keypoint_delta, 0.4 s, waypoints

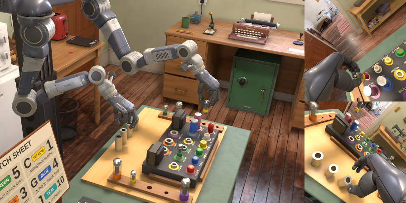R -67 803 1335, 0 100 0, 97 0 -25, 41, tips 15 19 124, 23 75 125, 6 75 125, -10 40 66, -22 39 59. L 268 718 1392, 0 100 0, -90 0 43, 13, tips 15 -32 125, 24 -60 125, 7 -60 126, -10 -41 58, -22 -40 52. Base. Camera 1754, 3 46 89, 100 -6 0

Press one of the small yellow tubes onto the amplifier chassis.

R497507502503500499495500503t500500500i500500500m500500500r500500499l500500500 L446516433511500494487501504t500485496i499506498m499508497r500499498l500500499 B500500500
